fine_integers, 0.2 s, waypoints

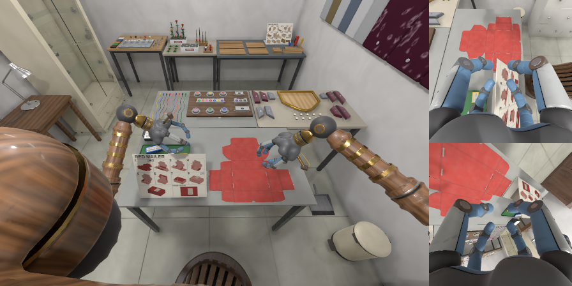R 629 -34 368, -6 51 -86, -11 85 52, 50, tips 0 -35 179, 35 0 179, 0 35 179, -35 0 179. L 555 372 391, 30 -67 -68, -46 -72 51, 50, tips 0 35 179, 35 0 179, 0 -35 179, -35 0 179. Base. Camera 105 32 1029, 60 23 -77, 36 -93 0
62888,-3387,36766,1887,-29904,-8330,5010,0,-3502,17892,3469,2,17882,3,3468,17880,-3467,3,17882,55497,37209,39109,23503,-4535,6029,5000,0,3509,17861,3455,0,17888,-1,-3452,17888,-3485,-1,17885,0,0,0

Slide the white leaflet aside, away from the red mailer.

62955,-3371,36724,1881,-29878,-8326,4989,0,-3464,17839,3460,2,17921,2,3460,17920,-3460,3,17922,55565,37230,39081,23515,-4537,6032,4997,0,3493,17856,3467,0,17917,-1,-3466,17918,-3466,-1,17918,2262,-1881,555
